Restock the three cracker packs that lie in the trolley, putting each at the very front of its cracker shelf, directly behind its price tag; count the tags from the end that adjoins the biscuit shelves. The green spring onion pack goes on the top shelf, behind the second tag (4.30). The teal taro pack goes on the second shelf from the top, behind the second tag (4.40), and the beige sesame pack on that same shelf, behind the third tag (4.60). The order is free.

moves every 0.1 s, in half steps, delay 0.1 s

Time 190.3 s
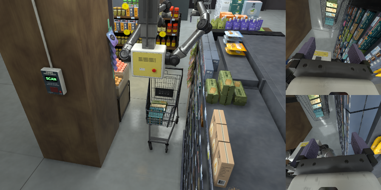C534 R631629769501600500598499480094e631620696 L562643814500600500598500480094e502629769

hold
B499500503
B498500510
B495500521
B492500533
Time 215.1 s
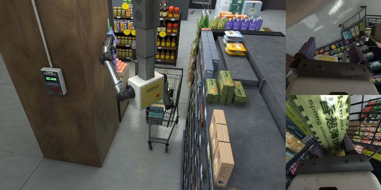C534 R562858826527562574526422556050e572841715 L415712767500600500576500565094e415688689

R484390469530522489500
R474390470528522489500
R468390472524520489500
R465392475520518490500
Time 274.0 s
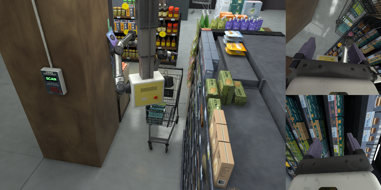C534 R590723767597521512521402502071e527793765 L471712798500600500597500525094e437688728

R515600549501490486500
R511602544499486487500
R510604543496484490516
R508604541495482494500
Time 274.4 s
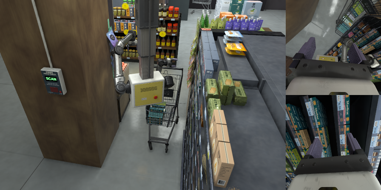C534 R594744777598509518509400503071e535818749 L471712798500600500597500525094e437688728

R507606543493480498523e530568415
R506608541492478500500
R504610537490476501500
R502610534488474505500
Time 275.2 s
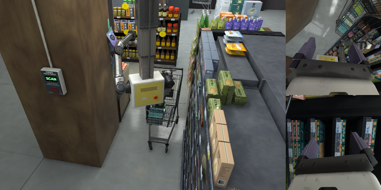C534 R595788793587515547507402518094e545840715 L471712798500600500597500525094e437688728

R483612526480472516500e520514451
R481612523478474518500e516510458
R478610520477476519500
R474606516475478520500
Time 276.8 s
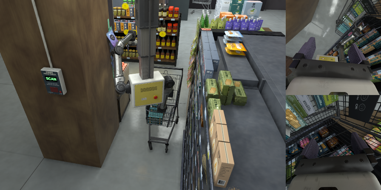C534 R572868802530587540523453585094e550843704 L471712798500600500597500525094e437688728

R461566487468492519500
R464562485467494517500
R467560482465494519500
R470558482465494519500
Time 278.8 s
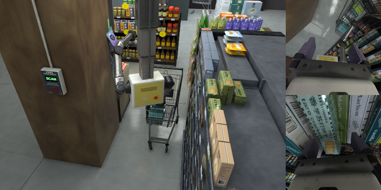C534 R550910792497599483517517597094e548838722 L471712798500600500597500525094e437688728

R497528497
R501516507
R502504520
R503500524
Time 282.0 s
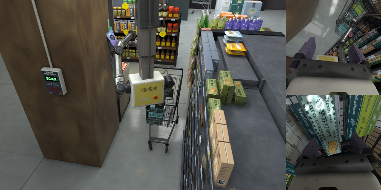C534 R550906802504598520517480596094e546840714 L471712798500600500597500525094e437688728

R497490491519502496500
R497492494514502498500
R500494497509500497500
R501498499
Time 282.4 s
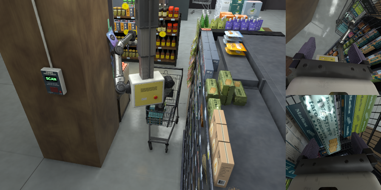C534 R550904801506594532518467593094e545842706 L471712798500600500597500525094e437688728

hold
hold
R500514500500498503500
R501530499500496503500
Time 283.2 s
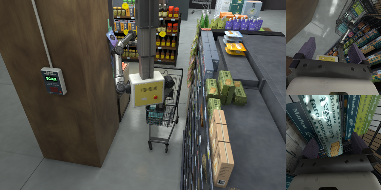C534 R550910801505594534516466593094e546842707 L471712798500600500597500525094e437688728

R501534499
R501528499
R500516500
Re491498503
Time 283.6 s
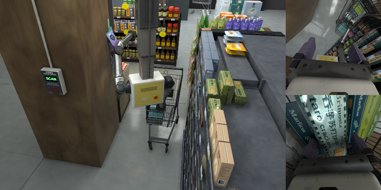C534 R550917800505594534516466593094e548842709 L471712798500600500597500525094e437688728

hold
R499500499500500500460
R501500499500500500460
R501500499500500500460
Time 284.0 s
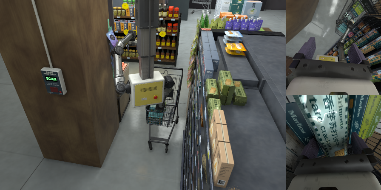C534 R550917801505594534516466593094e547842710 L471712798500600500597500525094e437688728

R500500500
R499500501500500500460
R499500501500500500464
R500500500
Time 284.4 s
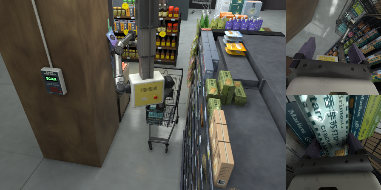C534 R550917800505594534516466593074e547842710 L471712798500600500597500525094e437688728

hold
hold
hold
hold
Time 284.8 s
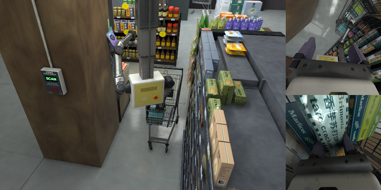C534 R550917800505594534516466593050e547842710 L471712798500600500597500525094e437688728

hold
hold
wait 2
R503476500499500499500
R506450497
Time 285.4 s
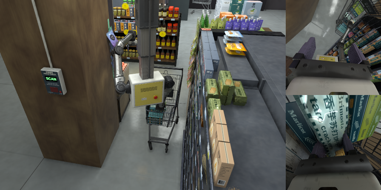C534 R550917800505594534516466593050e547842710 L471712798500600500597500525094e437688728

R507428499
R507420499
R510414502502498496500
R514412506505496493500
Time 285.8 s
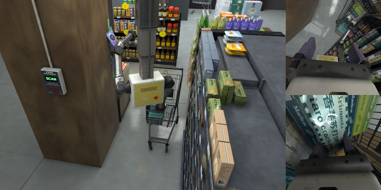C534 R551905800506594533516466593050e546842705 L471712798500600500597500525094e437688728

R524406514508492488500e500502492
R533394521512492481500e504502496
R540388523515494478500e508502500
R542386521518498478500e513500502
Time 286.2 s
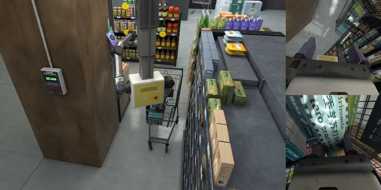C534 R556885802512591539508460591049e546843702 L471712798500600500597500525094e437688728

R539386518519504479500e508500506
R535384514519508479500e504498507
R531384510519510479500e500498508
R528382504522512480500e497498511
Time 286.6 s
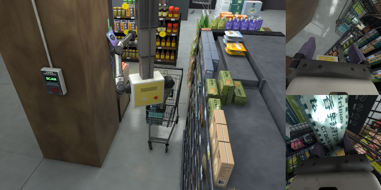C534 R564861805526583549503448585049e548843703 L471712798500600500597500525094e437688728

R527382500522516480500e495498513
R526380495522518480500e494496517
R526380492523518481500e492494521
R524380488525520483500
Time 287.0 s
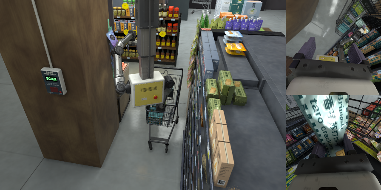C534 R569837805543570557503435576049e547842706 L471712798500600500597500525094e437688728

R520380484523522484500
R518380481523522484500
R515380478523522484500
R515380475522524485500
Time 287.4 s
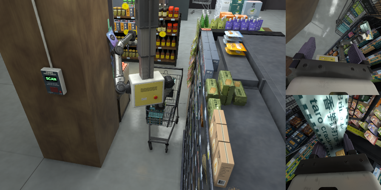C534 R574812802558554560505423564049e545841712 L471712798500600500597500525094e437688728

R512382472520524487500
R511382471522524488500
R511382468522524488500
R511382468522524488500
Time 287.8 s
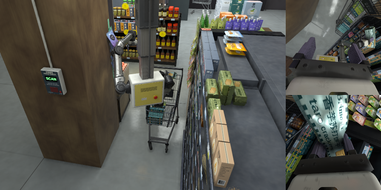C534 R576788796573539557507414550049e542837722 L471712798500600500597500525094e437688728

R510382466520524489500
R510382464519524491500
R510384461519522491500
R510386458520522492500
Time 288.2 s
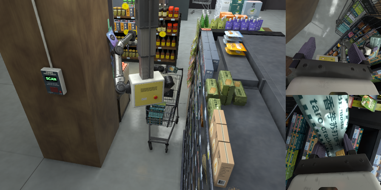C534 R578764788584526548509407536049e539828737 L471712798500600500597500525094e437688728

R509386456519522494500
R510386455517522495500e496422581
R510388452516522496500e497416579
R509390448516522496500e494408573
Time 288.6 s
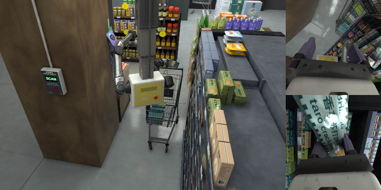C534 R580741779591518537510403523049e536814754 L471712798500600500597500525094e437688728

R506392448514522498500e492402568
R505392446514520498500e495396562
R506398445514520498500e497396552
R505406446513518499500e497398544
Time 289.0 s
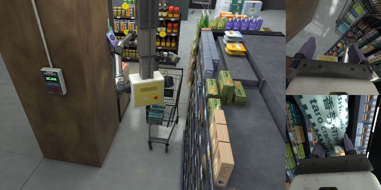C534 R582718768596513524511401511049e535793768 L471712798500600500597500525094e437688728

R503426456508514500500
R501448469506510500500
R501472486504506499500
hold
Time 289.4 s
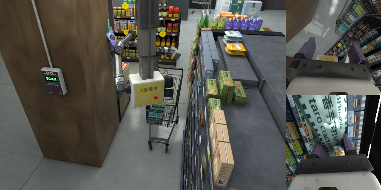C534 R582703759598513515513401503049e534775775 L471712798500600500597500525094e437688728

R500498500
hold
hold
hold
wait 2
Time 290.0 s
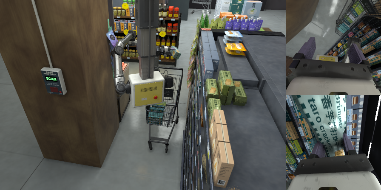C534 R582702758598512514512401502049e534774775 L471712798500600500597500525094e437688728

B499501500
B496502499
B492503498
R501500499 B488506497
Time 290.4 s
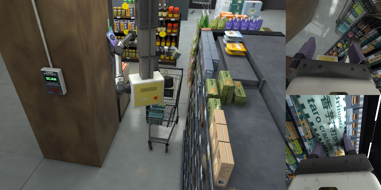C534 R582702757598512514512401502049e534774774 L471712798500600500597500525094e437688727

B483509496
B478511495
B474512494
B470514493
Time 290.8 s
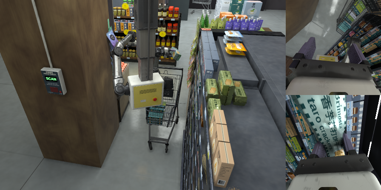C534 R582702748598512513512401502049e534774767 L471712790500600500597500524094e436688721

B466516493
B462518492
B458519491
B454521489
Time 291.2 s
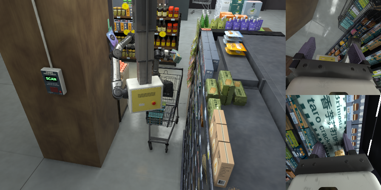C534 R580702731599512511512401501049e533774752 L470712775500600500598500521094e434688708

B450522488
B446523488
B443524488
B440525487
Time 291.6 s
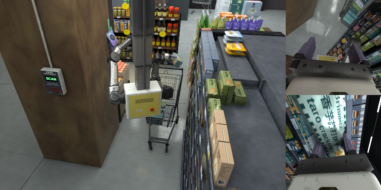C534 R579702706599512508512401501049e532774729 L471712753500600500598500518094e432688688

B437525486
B435525486
B433526485
B430526485
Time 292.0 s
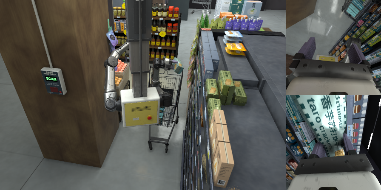C534 R577702675599512504512401501049e531774701 L470712727500600500599500514094e429688663

B428526485
B426525484
B425525484
B425524484
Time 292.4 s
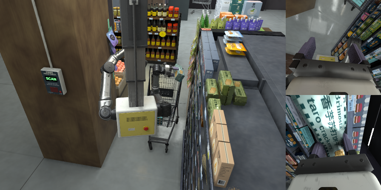C534 R574702640599512499512401500049e529774668 L470712696500600500600500510094e426688636

B424523484
B424522484
B424522484
B424520484
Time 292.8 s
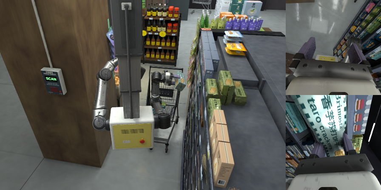C534 R571702603599512495512401500049e527774634 L470712665500600500600500505094e423688606

B425519484
B426518484
B428517485
B430515486
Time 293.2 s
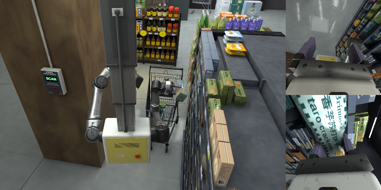C534 R568702568599512490512401499049e525774600 L470712634500600500600500501094e420688577

B432514486
B434513486
B436512487
B440511488
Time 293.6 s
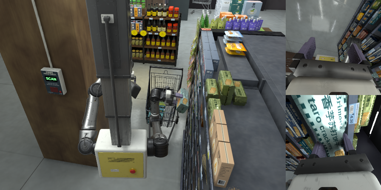C534 R565702536598512486512401498049e524774570 L469712606500600500600500497094e417688551

B444510488
B447508489
B451507490
B455507491
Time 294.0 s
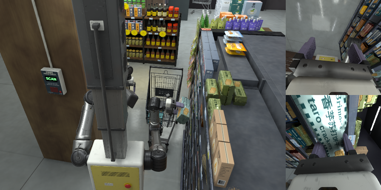C534 R563702510598512483512401498049e522774544 L469712583500600500600500493094e415688529

B459506491
B463504492
B468504493
B472504494
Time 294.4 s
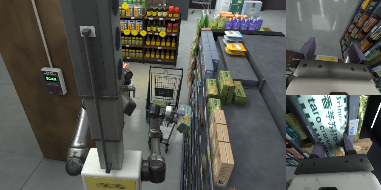C534 R561702491597512481512401498049e521774525 L469712566500600500600500491094e413688513

B477502495
B482501497
B487502498
B492501498
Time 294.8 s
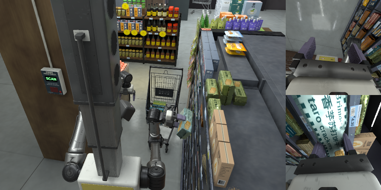C534 R560702481597512479512401498049e520774515 L469712557500600500599500490094e413688504

hold
hold
hold
hold
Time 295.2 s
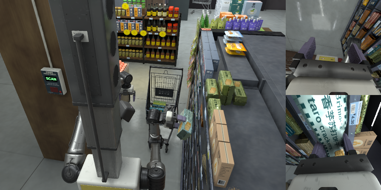C534 R560702480597512479512401498049e520774512 L469712556500600500599500489094e412688502

hold
hold
hold
hold
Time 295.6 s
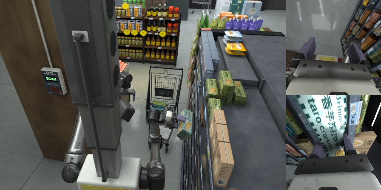C534 R560702480597512479512401498049e520774512 L469712556500600500599500489094e412688502

hold
hold
hold
hold
R521508502502500505500
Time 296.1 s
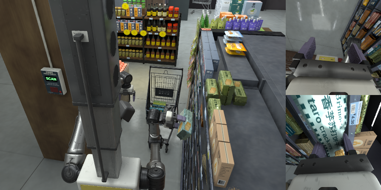C534 R560702480597512479512401498049e520774512 L469712556500600500599500489094e412688502

R547518504504500515500
R574530504504500522500
R589536505507498526500e501488503
R589538502505498525500e501486503
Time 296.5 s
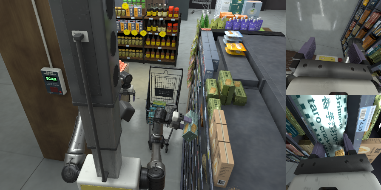C534 R571706480595524479523403495049e523774512 L469712556500600500599500489094e412688502

R579534499504498522500
R573534492504500520500
R568534489504500520500
R552532490505500521500
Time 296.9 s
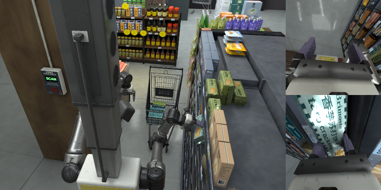C534 R587714479590540481539408492049e525771513 L469712556500600500599500489094e412688502

R538528492505500521500
R528526494505500521500e497474505
R522524496505500521500e480462508
R517522497505500521500
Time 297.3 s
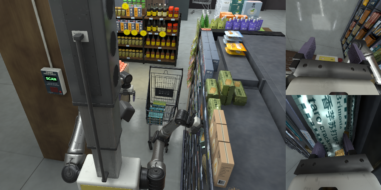C534 R595720478583553483552415489049e529768513 L469712556500600500599500489094e412688502

R514520498504500520500
R513518496502500519500e501474503
R511514496504500515500e494472504
R504508500e492484503
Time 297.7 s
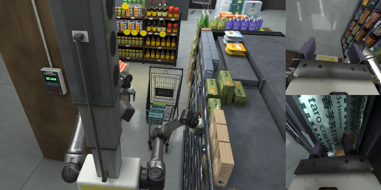C534 R598724477574565484564424487049e527762514 L469712556500600500599500489094e412688502

R502502501501498503500
hold
hold
hold
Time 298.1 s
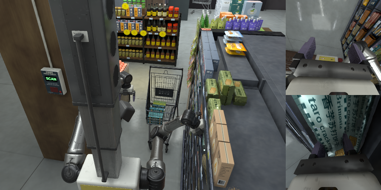C534 R599725477573567485566426486049e526759514 L469712556500600500599500489094e412688502

hold
hold
R500500500500500500511
hold
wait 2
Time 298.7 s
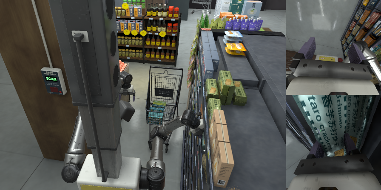C534 R598725477573567485566426486061e526759514 L469712556500600500599500489094e412688502

R500498500
R500494500497502496500
R497488501497502492505
R495484502497500487500
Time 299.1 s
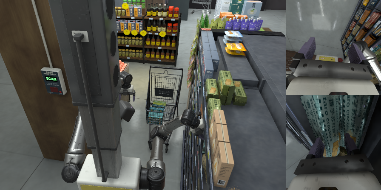C534 R598724477574566484564425487065e526760514 L469712556500600500599500489094e412688502

R493484501497500487506
R490484502496500485500
R487482503496500485500
R479480505496500482500
